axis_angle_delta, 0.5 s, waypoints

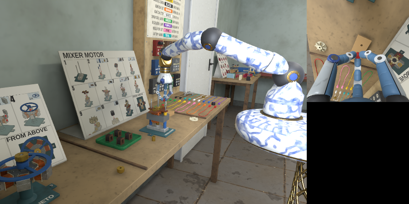R 646 -62 123, 0 -2 -100, 98 -20 1, 7, tips 0 -12 146, 11 6 146, -9 5 147. Base. Camera 94 1051 412, 47 -85 -25, -87 -49 3

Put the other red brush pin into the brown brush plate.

position: -4.4 16.7 8.6; rotation: -0.08 0.08 0.99 28.7; gripper: 0.0; thumb: 0.0 0.8 -0.4; index: -1.1 -0.6 -0.6; middle: 1.1 -0.6 -0.7
base: 0.0 0.0 0.0
